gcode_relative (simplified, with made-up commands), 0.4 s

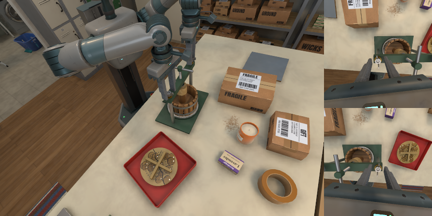R 669 -150 247, 0 0 -100, 15 -99 0, 46. L 598 74 248, 0 0 -100, 42 -91 0, 46. Base. Camera 1027 -435 731, -52 34 -78, 68 71 -14

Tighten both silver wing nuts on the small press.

T1 G91 G1 X-0.5 Y-0.4 Z0.4 A0.0 B0.0 C-0.4 S5.6
T2 G91 G1 X-0.7 Y-0.6 Z0.3 A0.0 B0.0 C0.0 S5.5
